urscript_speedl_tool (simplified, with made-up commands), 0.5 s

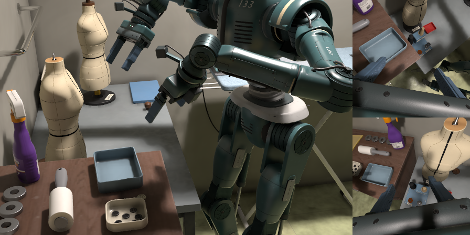R -176 444 1323, -52 74 -42, -62 0 78, 76. L -37 495 1108, -45 82 36, 63 0 78, 110. Base. Camera 872, -1 42 91, 100 3 0

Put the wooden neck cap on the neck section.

right: speedl(in_tool([-0.079, 0.168, 0.112, 0.16, -0.06, -0.17]), a=5)
right: rq_move(80)
left: speedl(in_tool([0.000, 0.000, 0.000, 0.00, 0.00, 0.00]), a=5)
left: rq_move(0)
set_base([0.000, 0.000, 0.000])
